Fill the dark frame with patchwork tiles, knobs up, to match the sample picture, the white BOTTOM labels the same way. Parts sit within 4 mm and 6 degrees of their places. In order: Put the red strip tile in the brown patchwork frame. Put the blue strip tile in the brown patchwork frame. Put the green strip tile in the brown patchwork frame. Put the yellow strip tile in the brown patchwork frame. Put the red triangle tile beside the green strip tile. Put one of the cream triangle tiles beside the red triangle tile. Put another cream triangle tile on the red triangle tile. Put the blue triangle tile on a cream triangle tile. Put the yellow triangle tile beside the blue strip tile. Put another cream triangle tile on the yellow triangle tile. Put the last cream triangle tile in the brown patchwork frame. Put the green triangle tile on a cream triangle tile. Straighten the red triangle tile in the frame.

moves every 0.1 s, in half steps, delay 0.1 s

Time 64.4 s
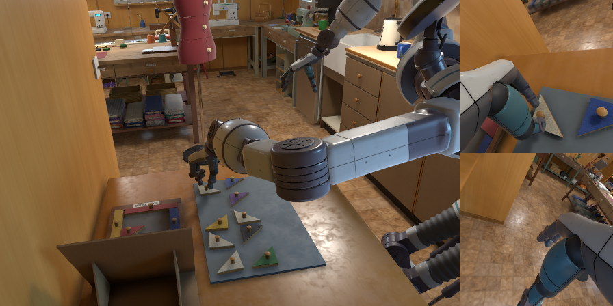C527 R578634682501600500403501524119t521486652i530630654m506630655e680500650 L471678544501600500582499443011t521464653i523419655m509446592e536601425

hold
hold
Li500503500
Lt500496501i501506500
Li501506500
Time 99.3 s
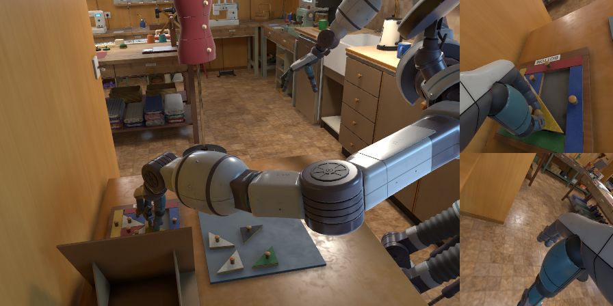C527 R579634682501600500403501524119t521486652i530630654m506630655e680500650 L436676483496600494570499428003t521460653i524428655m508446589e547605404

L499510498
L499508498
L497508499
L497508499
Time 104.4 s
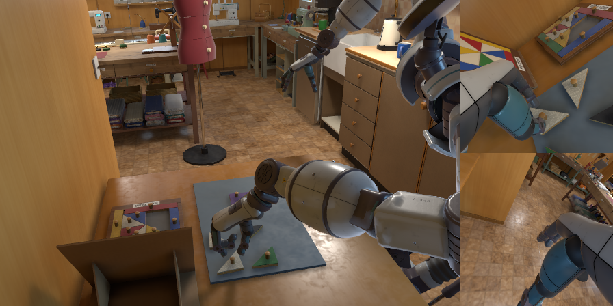C527 R578634682501600500403501524119t521486652i530630654m506630655e680500650 L497675448501600500599499510012t521465653i523419655m508445592e594597362

L498524501
L500518500
L500510500
hold
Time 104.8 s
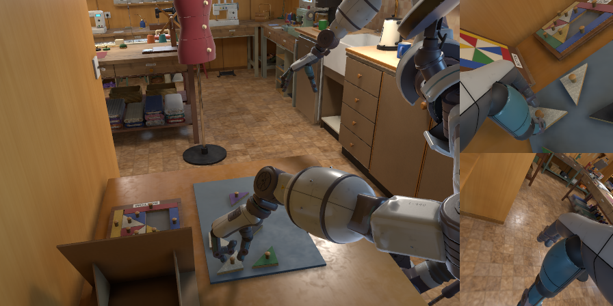C527 R578634682501600500403501524119t521486652i530630654m506630655e680500650 L496679447501600500599499510012t521465653i523419655m508445592e593598362

hold
hold
Lt500497500i500504500
Lt500495500i500505500
Li500505500
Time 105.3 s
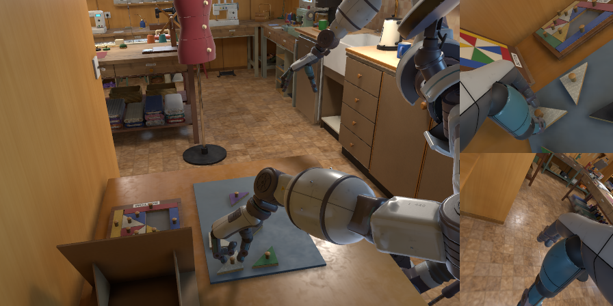C527 R578634682501600500403501524119t521486652i530630654m506630655e680500650 L496679447501600500599499510008t521463653i523422655m508445592e593598362

Lt500496500i501506500
Lt500496500i501506500
Lt500496500i501506500
Lt500499500i500503499
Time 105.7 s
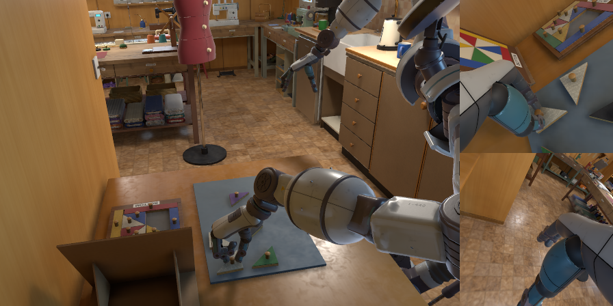C527 R578634682501600500403501524119t521486652i530630654m506630655e680500650 L496679447501600500599499510003t521459653i524427656m508445592e593598362

Lm500500498
Lm500500497
Lm500500497
Lm500500498
hold
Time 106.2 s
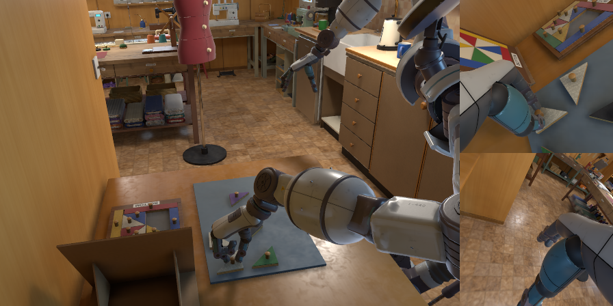C527 R578634682501600500403501524119t521486652i530630654m506630655e680500650 L496679447501600500599499510003t521460654i524428655m508445589e593598362

hold
L500480500498500501500
L497458504498498501500
L484436513498490501500t501497499m500500499
L470430524500478500500
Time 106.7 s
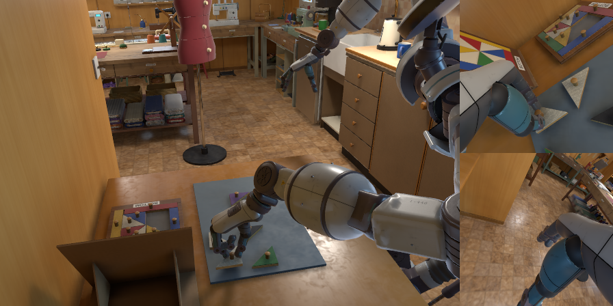C527 R578634682501600500403501524119t521486652i530630654m506630655e680500650 L496674448500600500599500511003t521460654i524428655m508445589e594597362

L449444541500460500500e417502548
L432468552500446500500e386504572
L425488560497440499500
L423496561497438499500
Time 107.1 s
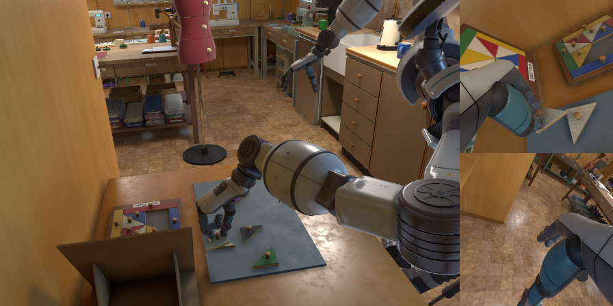C527 R578634682501600500403501524119t521486652i530630654m506630655e680500650 L483664457500600501589500545003t521460653i524427655m508445588e573598375

L425500560497438499500
L426500557497438499500e391514617
L427502559497438499500e400512622
L425500560496438502500e408512629
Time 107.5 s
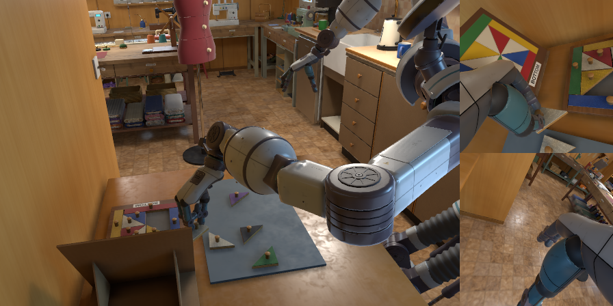C527 R578634682501600500403501524119t521486652i530630654m506630655e680500650 L469663468501600501566499575003t521460653i524427655m508445588e556600391

L425502560496436502500e416516636
L425502560498438501500e424498639
L425508560497438499500e432478646
L426510557496440502500e441460650
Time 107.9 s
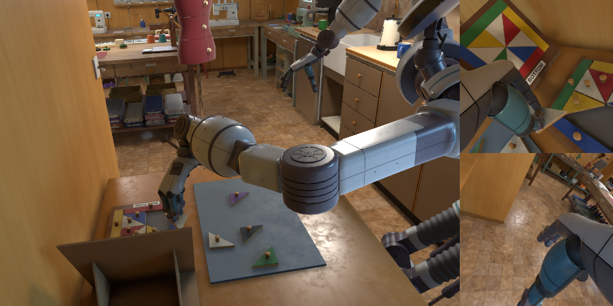C527 R578634682501600500403501524119t521486652i530630654m506630655e680500650 L452664481501600501521499598003t521460653i524427655m508445588e536600425

L436522552496450502500e454474641
L448536539498462501500e471502617
L470546524498480501500e487522573
L485544510499492503500e496522536
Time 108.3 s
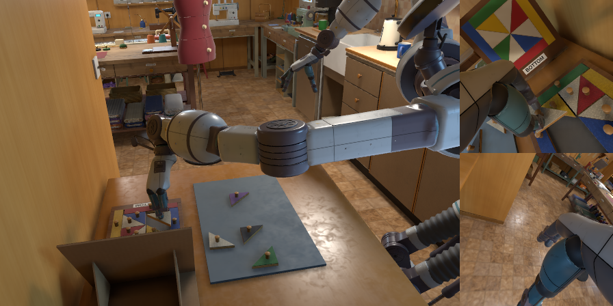C527 R578635682501600500403501524119t521486652i530630654m506630655e680500650 L442669489501600500494500600003t521460653i524427655m508445588e529598446

L495528503
L498510501
hold
hold
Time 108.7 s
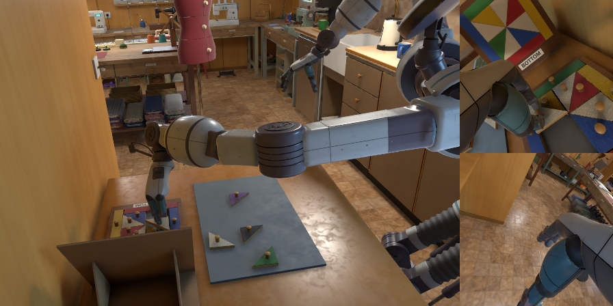C527 R578634681501600500403501524119t521486652i530630654m506630655e680500650 L441674490500600500492500600003t521460653i524427655m508445588e529601451

hold
L502504499503502501500
L502508499
L502510499
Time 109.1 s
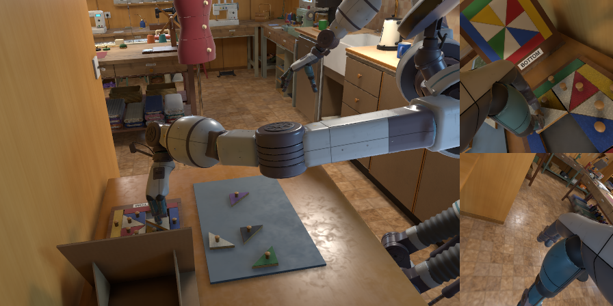C527 R578634682501600500403501524119t521486652i530630654m506630655e680500650 L441674490500600501493499600003t521460653i524427655m508445588e529601450

L501512502
L500512500
L500512500
L501510497
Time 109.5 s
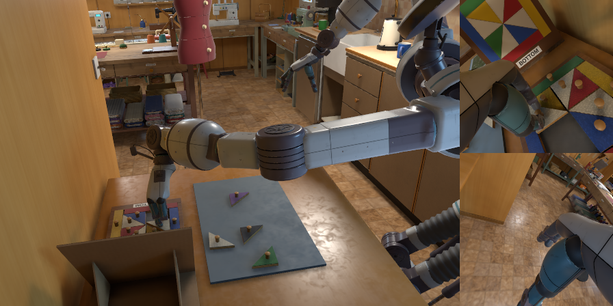C527 R578634682501600500403501524119t521486652i530630654m506630655e680500650 L441677490500600501493499600003t521460653i524427655m508445588e529602450

L502508495
L500500500
L500496500
hold
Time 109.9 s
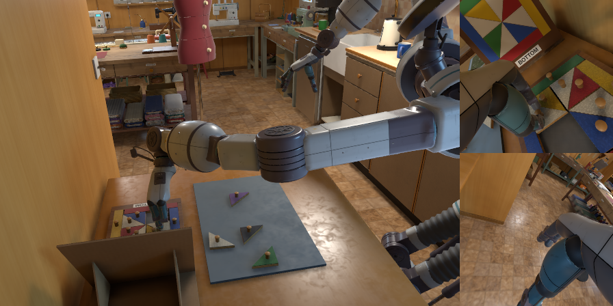C527 R578634682501600500403501524119t521486652i530630654m506630655e680500650 L441678490500600501493499600003t521460653i524427655m508445588e529603450

hold
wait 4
L500498500
hold
L499500503
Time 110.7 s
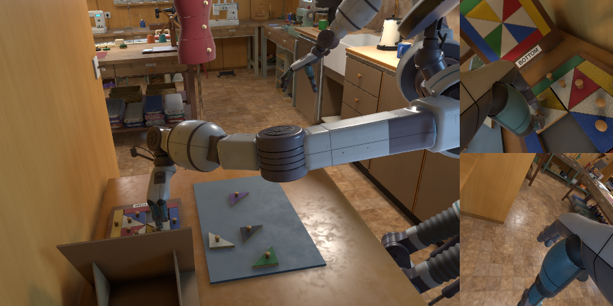C527 R578634682501600500403501524119t521486652i530630654m506630655e680500650 L441678489500600501493499600003t521460653i524427655m508445588e529603450

L499502503
L499504503
L500504500
L500504500
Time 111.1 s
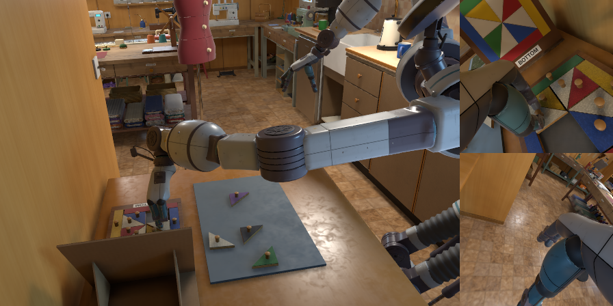C527 R578634682501600500403501524119t521486652i530630654m506630655e680500650 L441678490500600501493499600003t521460653i524427655m508445588e529603450

hold
L500502500
L500502500
hold
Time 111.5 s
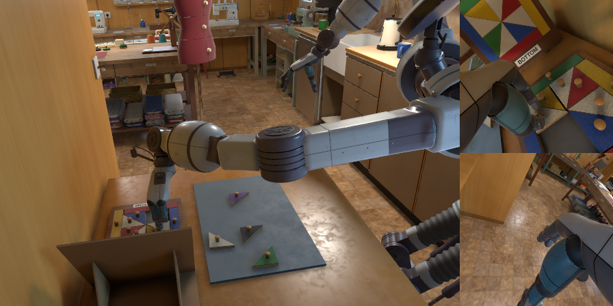C527 R578634682501600500403501524119t521486652i530630654m506630655e680500650 L441678490500600501493499600003t521460653i524427655m508445588e529604450

hold
L501500497
L502500495
L502500495
hold
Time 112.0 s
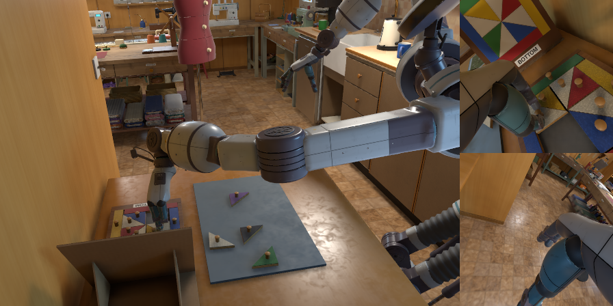C527 R578634682501600500403501524119t521486652i530630654m506630655e680500650 L441679489500600501493499600003t521460653i524427655m508445588e529604450

hold
hold
Lt500499500i500501500
L500498500t499500500i500501500
L500496500t500501500i500499500
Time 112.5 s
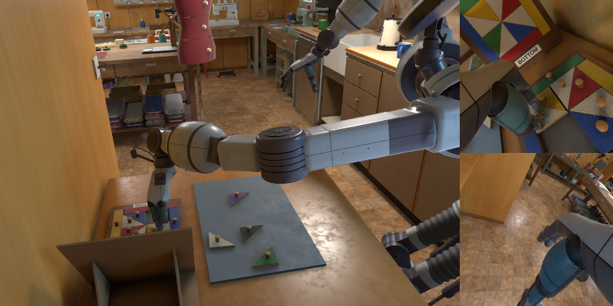C527 R578634682501600500403501524119t521486652i530630654m506630655e680500650 L441679489500600501493499600003t521460653i524427655m508445588e529604449

hold
L500498500t501501500i500498500
L500494500t501502500
L500480500t500505500i499495500m500500501
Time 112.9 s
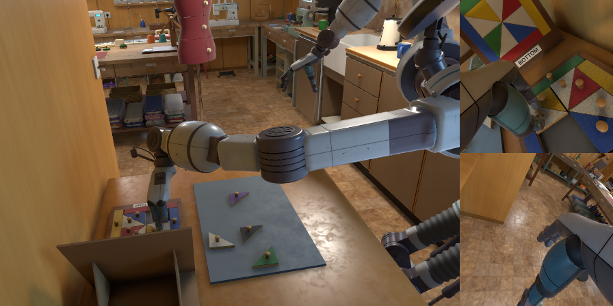C527 R578634682501600500403501524119t521486652i530630654m506630655e680500650 L441678489500600501493499600005t521461653i524426655m508445588e529603449

L505464497499502498500i499494500m500500502
L530452487499508498500t500502500m500500503
L557448476500518500500e515452414
L586462462500528500500m500500502e529442383
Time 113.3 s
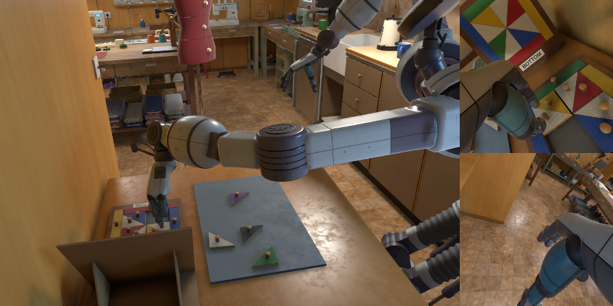C527 R578635682501600500403501524119t521486652i530630654m506630655e680500650 L445671488500600500497500600012t521465653i523420655m509445591e531598440

L604480453500534500500m500500502e542454369
L618498450501538497500e552478367
L622502448501540497500e562486369
L613508453500538496500e563494384
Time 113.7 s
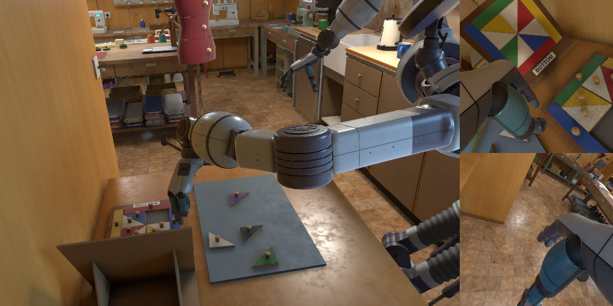C527 R579634682500600500403500524119t521486652i530630654m506630655e680500651 L463666480498600500519500598012t522465653i523419655m509445593e538591419

L595512462501532497500e556498407
L567524473500520496500e537502444
L541532484501510497500
L517526494
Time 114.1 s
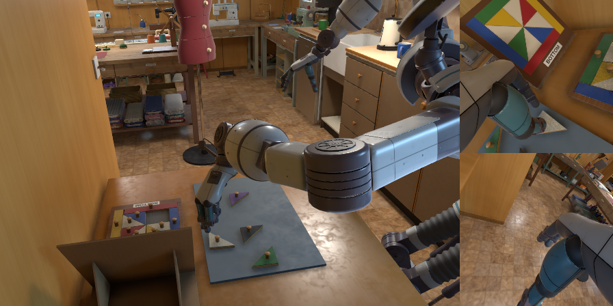C527 R579634681500600500403500524119t521486652i530630654m506630655e680500650 L483669472499600500540501592012t522465653i523419655m509445593e549591400

L505512497
hold
hold
L503508501
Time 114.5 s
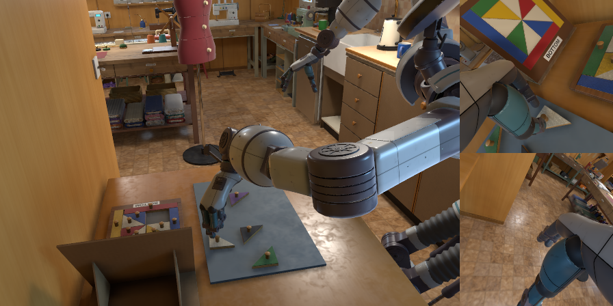C527 R578634682501600500403501524119t521486652i530630654m506630655e680500650 L485672471500600500541500591012t522465653i523419655m509445593e550592399

L503518501
L502526499
L502528499
L502524499
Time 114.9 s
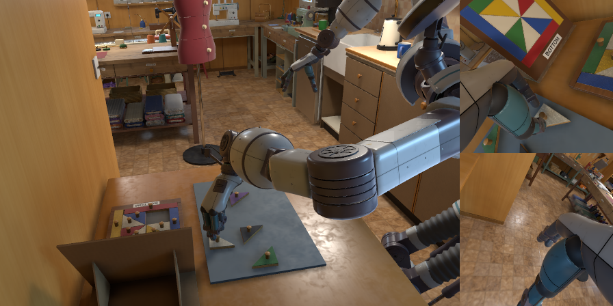C527 R578634682501600500403501524119t521486652i530630654m506630655e680500650 L485675471500600500541500591012t522465653i523419655m509445593e550593399

L500518500
hold
hold
hold
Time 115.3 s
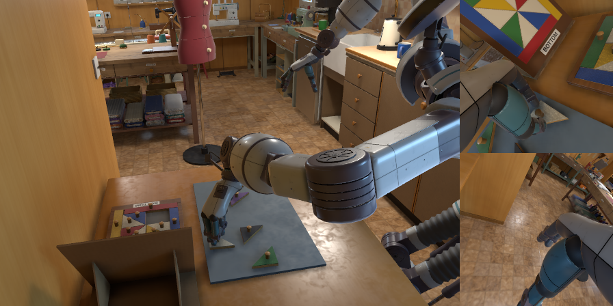C527 R578634682501600500403501524119t521486652i530630654m506630655e680500650 L486679471500600500541500591012t522465653i523419655m509445593e549595399

Lt500498500i501504500
Lt500495500i501507500
Lt500495500i501507500
Lt500495500i501507500
Lt500495500i501507500
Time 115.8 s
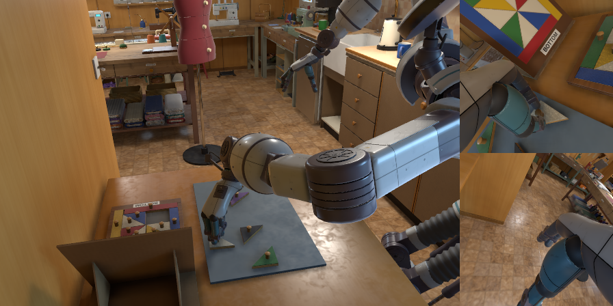C527 R578634682501600500403501524119t521486652i530630654m506630655e680500650 L486679471500600500541500591004t522461653i524426655m509445593e549595399

Lt500499500i500503499
Lt500498499i500503498m500500498
Lm500500497
Lm500500497
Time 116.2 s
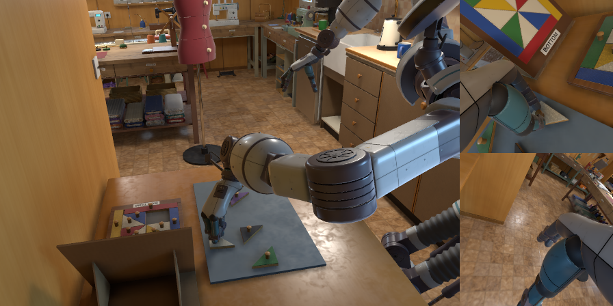C527 R578634682501600500403501524119t521486652i530630654m506630655e680500650 L486679471500600500541500591003t522460654i524428655m509445592e550595399

Lm500500497
hold
L500498500
L500482500
L496460502499502498500
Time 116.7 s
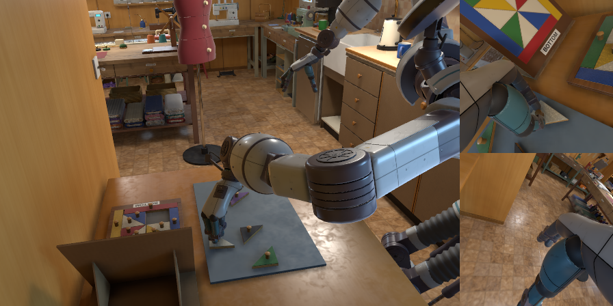C527 R578634682501600500403501524119t521486652i530630654m506630655e680500650 L486679471500600500541500591003t522460653i524428655m509445588e550595399

L485438510499508498500e497470504
L470430521500520500500e495462507
L450444534500536500500e491468513
L434468542500550500500e491480513
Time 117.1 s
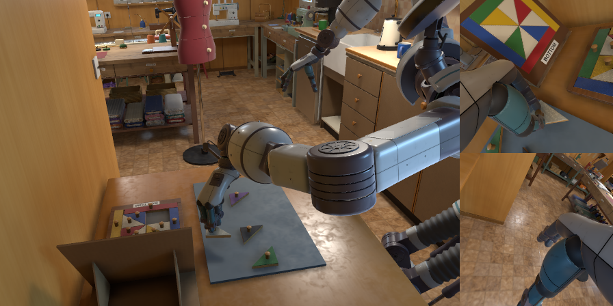C527 R578634682500600500403501524119t521486652i530630654m506630655e680500650 L483668473500600500547500588003t521460653i524428655m509445588e549590399

L425484546501558502500e491490513
L428496547503560501500e494492510
L428500547503560501500
L425498546504558503500
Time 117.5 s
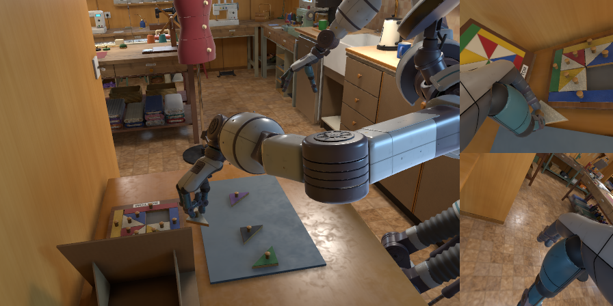C527 R578634682501600500403501524119t521486652i530630654m506630655e680500650 L467663483502600499580499560003t521460653i524428655m509445588e546586404

L427502546504558503500
L426502548504560503500e490502516
L426502548504560503500e487502520
L425500546504560503500e484506526
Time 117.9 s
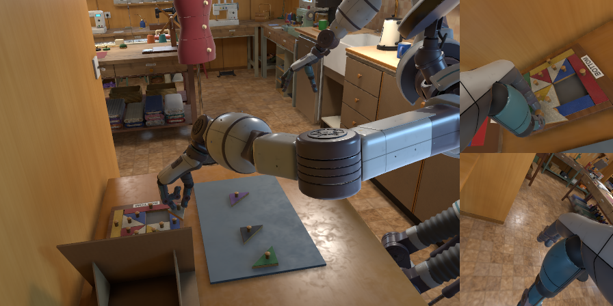C527 R578634682501600500403501524119t521486652i530630654m506630655e680500650 L453664492502600499596498527003t521460653i524428655m509445588e544587407

L427506546504560503500e480514532
L427510546504558504500e480512537
L437530540504546503500
L449540532504534503500
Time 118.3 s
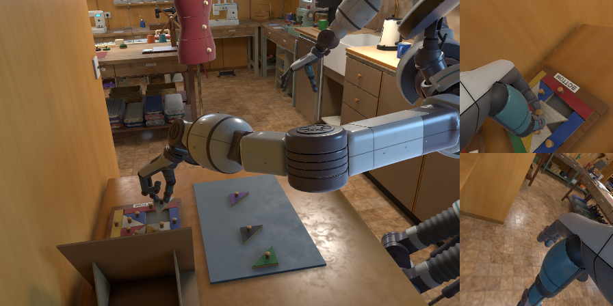C527 R579634682501600500403501524119t521486652i530630654m506630655e680500650 L437665502501600499598499481003t521460653i524428655m509445588e539589417

L468548521503520501500
L485544510
L496528502
hold
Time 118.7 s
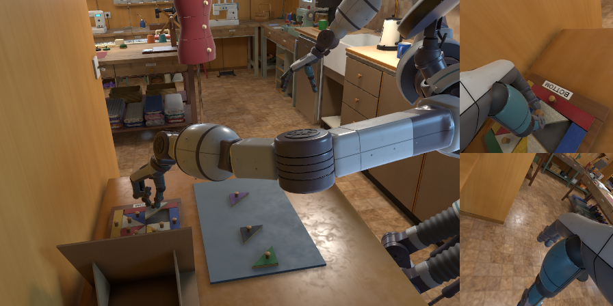C527 R578634682501600500403501524119t521486652i530630654m506630655e680500650 L431673506501600499595498469003t521460653i524428655m509445588e537594421

hold
hold
hold
hold
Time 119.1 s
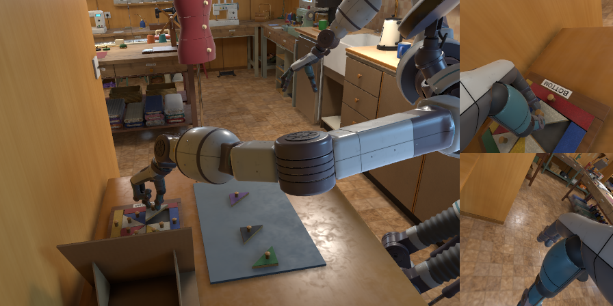C527 R578634682501600500403501524119t521486652i530630654m506630655e680500650 L431674506501600500595499469003t521460653i524428655m509445588e537595421

L500502500500498500500
L498506501
L499508503500498500500
L499510503500498500500
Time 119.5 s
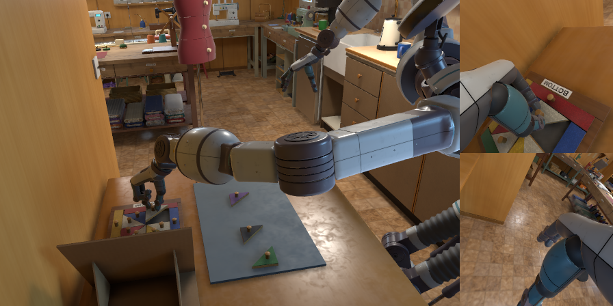C527 R578634682501600500403501524119t521486652i530630654m506630655e680500650 L430675506501600500595499470003t521460653i524428655m509445588e537595421

L500512500
L500512500
L498510501
L496508502
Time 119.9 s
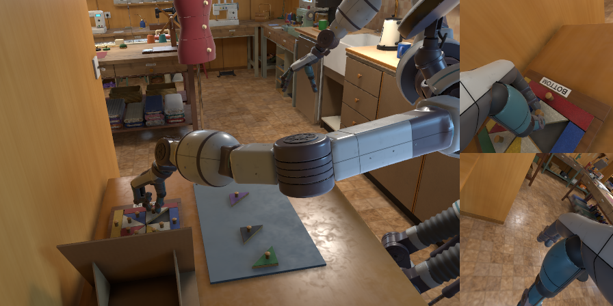C527 R578634682501600500403501524119t521486652i530630654m506630655e680500650 L430677507501600500596499471003t521460653i524428655m509445588e537596422

L498508501
L498508501e499496503
L500508500
L499506498
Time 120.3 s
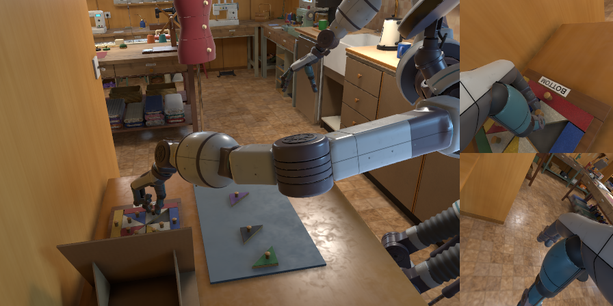C527 R578634682501600500403501524119t521486652i530630654m506630655e680500650 L430679507501600500596499471003t521460653i524428655m509445588e536597423

L500500500
hold
L500498500
hold
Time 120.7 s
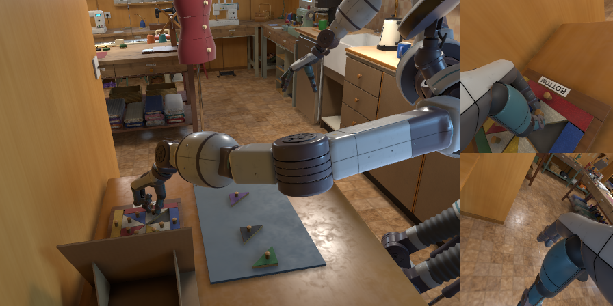C527 R578634682501600500403501524119t521486652i530630654m506630655e680500650 L430679507501600500596499471003t521460653i524428655m509445588e536597423

hold
hold
Li500502500
L500498500t500499500i500501500
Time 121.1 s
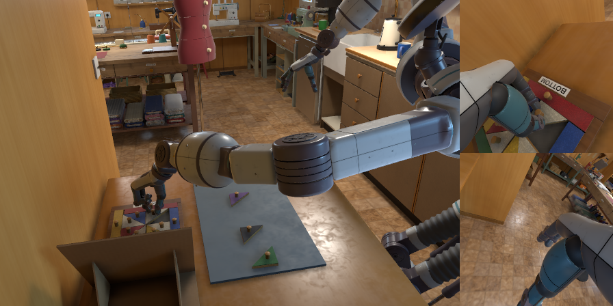C527 R578634682501600500403501524119t521486652i530630654m506630655e680500650 L430679507501600500596499471003t521460653i524428655m509445588e536596423

Lt500501500i500500499
L500496500i500499500
Lt500501500i500499500
L500494500t500501500i500498500
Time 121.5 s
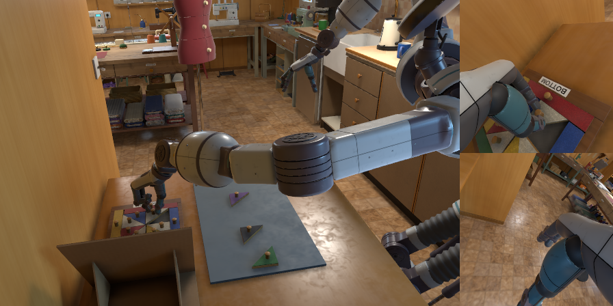C527 R578634682501600500403501524119t521486652i530630654m506630655e680500650 L430678507501600500596499471005t521461653i524427655m509445588e536596423

L500484500t500503500i499497500
L503468496501498502500t500505500i499493500m500500501
L522452487499494503500t500503500m500500502
L547448472498486501500t500501500m500500503
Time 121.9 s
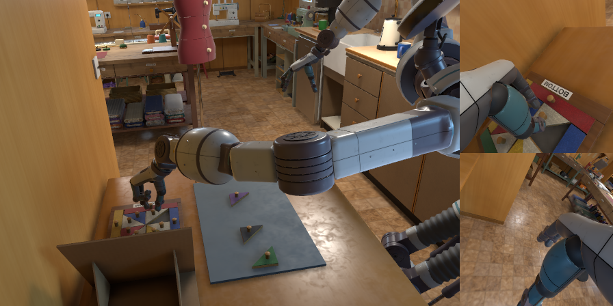C527 R578634682501600500403501524119t521486652i530630654m506630655e680500650 L430674506500600500596500472011t521465653i523422655m509445589e537595422

L573458454500476500500e533466432
L594478442501468497500i500499500m500500502
L604494435499464498500m500500502
L606500436499462498500e548494427
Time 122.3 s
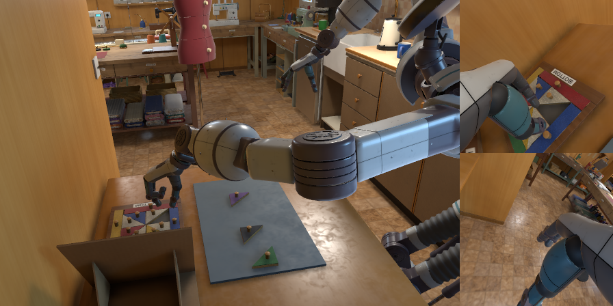C527 R579634682500600500403501524119t521486652i530630654m506630655e680500650 L446667497499600500599501490012t521465653i523419655m509445592e544589408

L606502436499462498500e547494434
L605500437498462496500e547496438
L606502436498462496500e547502443
L606500436498462496500e547502447
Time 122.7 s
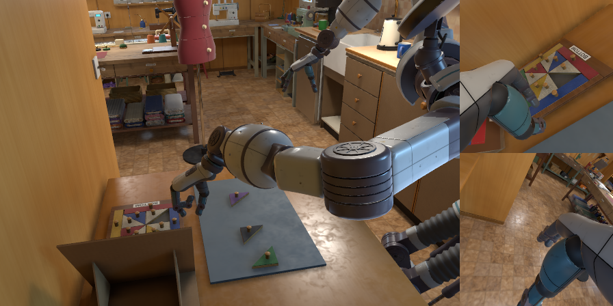C527 R578634682500600500403501524119t521486652i530630654m506630655e680500650 L468666484499600500599501517013t521465653i523419655m509445593e554589393

L606502434498462496500e548502449
L604502435498462496500e547502454
L606504436498462496500e550504453
L606502436498462496500e550506457
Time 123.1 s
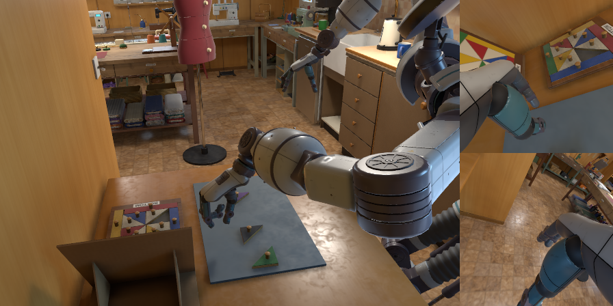C527 R578634682501600500403501524119t521486652i530630654m506630655e680500650 L493667469499600501589501545013t521465653i523419655m509445593e568590379

L606502436496462497500e550502457
L603504437496464497500
L590508444498468496500
L575516454498474496500
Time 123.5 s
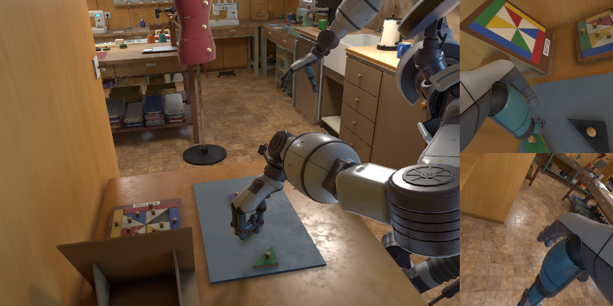C527 R578634682500600500403501524119t521486652i530630654m506630655e680500650 L511667458498600500577501564013t521465653i523419655m509445593e576591372

L549526469498484496500
L530530483
L512522492
L504510498
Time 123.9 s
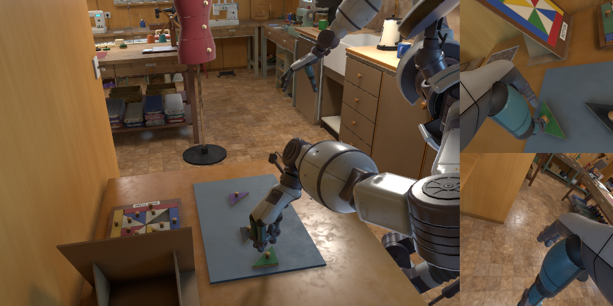C527 R578634682500600500403501524119t521486652i530630654m506630655e680500650 L521672452499600500570500571013t521465653i523419655m509445593e583593368

hold
hold
L502508499
L502518499
